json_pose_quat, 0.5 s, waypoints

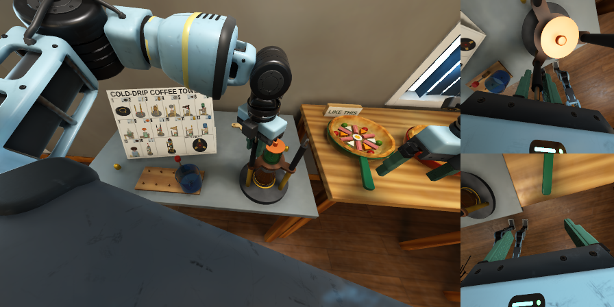R 483 -300 1042, 0 0 -100, 24 -97 0, 104. L 454 58 1015, 0 0 -100, -49 -87 0, 26. Base. Head 20 52. Camera 162 26 1352, 58 21 -78, 34 -94 0
{"right": {"position": [0.483, -0.300, 1.042], "rotation": [0.000, -0.993, -0.120, 0.001], "gripper": 0.104}, "left": {"position": [0.454, 0.058, 1.015], "rotation": [0.002, -0.967, 0.255, 0.000], "gripper": 0.026}, "base": [0.000, 0.000, 0.000], "head": [0.352, 0.901]}

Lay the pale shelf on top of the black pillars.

{"right": {"rotation": [0.001, -0.993, -0.120, 0.000]}, "left": {"position": [0.454, 0.058, 1.036], "gripper": 0.028}}
